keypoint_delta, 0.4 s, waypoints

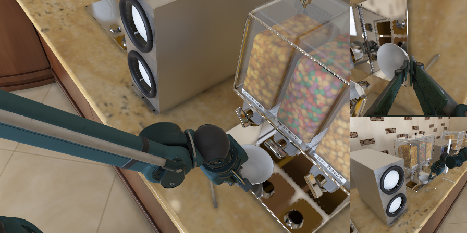R 173 862 458, 33 91 25, -76 41 -51, 5. Camera 954, 0 79 62, 100 0 0

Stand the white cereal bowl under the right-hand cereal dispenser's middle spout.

R539501491502500495510496500
